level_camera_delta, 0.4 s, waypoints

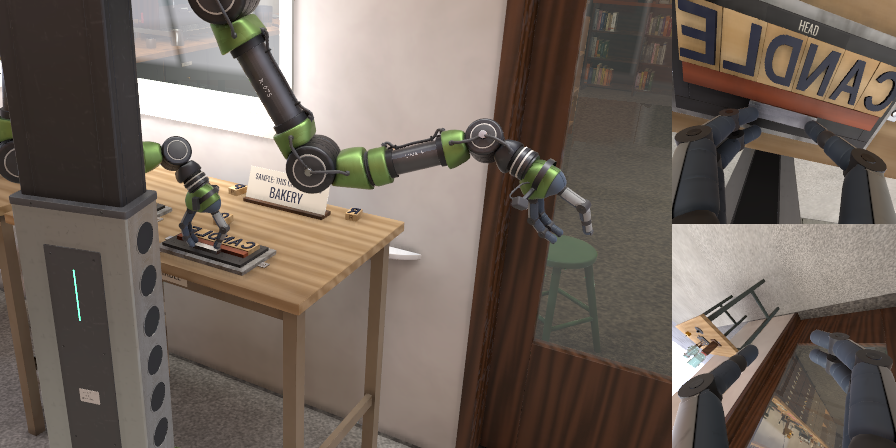R 463 530 1258, 56 82 -10, -54 46 70, 57, tips 0 -38 146, 12 37 146, -12 36 147. L -308 749 1642, 1 100 1, 95 -1 -32, 49, tips 0 32 144, 12 -36 145, -12 -33 147. Base. Camera 795, 1 39 92, 100 -3 0

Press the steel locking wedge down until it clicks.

R501500501500500500499t500500500i500500500m500500500 L497495500499500501504t500508503i500507503m500500500 B500500500
